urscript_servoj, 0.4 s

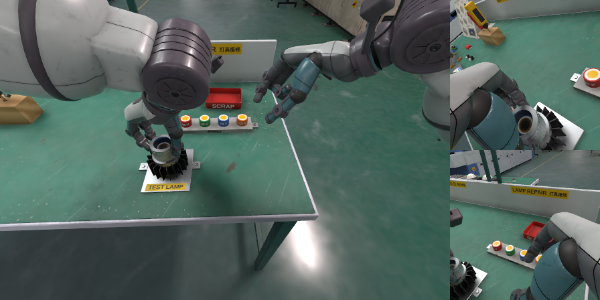R joints 80 60 -25 136 -104 73 -113, 593 -133 180, -8 58 -81, 99 13 -1, 31, tips 22 23 153, 22 94 155, 8 54 93. L joints 149 34 -109 131 82 -105 152, 587 107 87, 1 -2 -100, -52 -85 1, 49, tips 20 -23 153, 30 -93 155, 6 -91 154. Torso joints 275. Camera 257 -8 422, 66 -7 -75, -10 -99 0
servoj([1.3934, 1.0427, -0.4339, 2.3762, -1.8148, 1.2810, -1.9732]) # right
rq_move(188) # right
set_thumb([0.022, 0.023, 0.153]) # right
set_index([0.022, 0.094, 0.155]) # right
set_middle([0.008, 0.054, 0.093]) # right
servoj([2.6005, 0.5897, -1.9108, 2.2877, 1.4319, -1.8290, 2.6504]) # left
rq_move(150) # left
set_thumb([0.020, -0.023, 0.153]) # left
set_index([0.030, -0.093, 0.155]) # left
set_middle([0.006, -0.091, 0.154]) # left
set_torso([0.275])

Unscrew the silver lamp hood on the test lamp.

servoj([1.3895, 1.0455, -0.4305, 2.3756, -1.8123, 1.2766, -1.9752]) # right
rq_move(187) # right
set_middle([0.008, 0.054, 0.092]) # right
servoj([2.6003, 0.5469, -1.9147, 2.2339, 1.5281, -1.8689, 2.7791]) # left
rq_move(147) # left
set_thumb([0.021, -0.021, 0.153]) # left
set_index([0.030, -0.094, 0.155]) # left
set_middle([0.006, -0.092, 0.154]) # left
